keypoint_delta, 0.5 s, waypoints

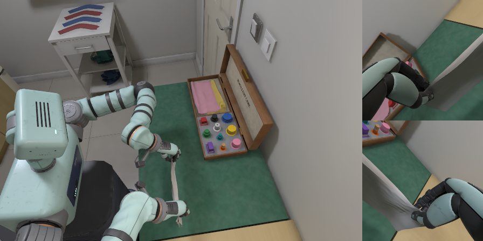R -57 716 162, 0 100 0, 99 0 13, 0, tips 13 31 104, 18 43 105, 4 45 105. L -82 715 353, 0 100 0, -99 0 -13, 1, tips 13 -31 104, 17 -43 105, 4 -45 105. Base. Camera 883, -5 80 60, 100 7 0

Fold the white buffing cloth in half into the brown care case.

R508485501504499500495499498t501511496i499493497m500496498 L508485501505499501496499500t501490496i499508497m499504498 B500500500
